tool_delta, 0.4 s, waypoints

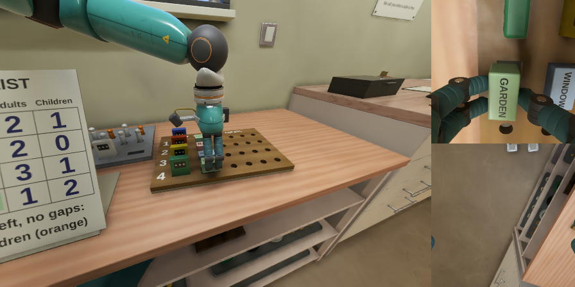R 284 -233 -82, 0 100 0, -70 0 72, 126, tips 0 -75 146, 12 74 147, -12 74 147. L -12 223 296, 1 100 0, -20 1 98, 22, tips 0 20 145, 12 -19 146, -12 -19 146. Base. Head 46 30. Camera 1061, 0 51 86, 100 0 0

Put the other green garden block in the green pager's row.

R500500500 L501507505500500499486t500489496i500508498m500508498 B500500500
